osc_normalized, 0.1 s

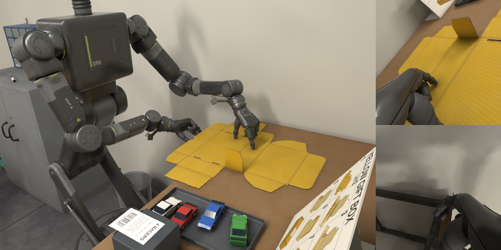R 294 244 774, 81 13 -57, -11 99 8, 40, tips 15 19 124, 24 74 125, 6 75 125, -10 40 67, -21 39 60. L 513 261 814, 2 -1 -100, -90 43 -2, 67, tips 15 11 122, 15 -99 125, 6 -43 75, -10 -40 66, -21 -39 60. Base. Camera 970 -730 1390, -54 73 -41, 82 57 -5

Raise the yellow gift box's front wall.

[0.017, 0.000, 0.079, -0.004, -0.014, 0.000, 0.15, 0.000, 0.000, 0.000, 0.000, 0.000, 0.000, 0.000, 0.000, 0.000, 0.000, 0.000, 0.000, 0.000, 0.000, 0.000, 0.000, 0.000, 0.000, 0.000, 0.000, 0.000, -0.09, 0.000, 0.000, 0.000, 0.000, 0.000, 0.000, 0.000, 0.000, 0.000, 0.000, 0.000, 0.000, 0.000, 0.000, 0.000, 0.000, 0.000, 0.000]
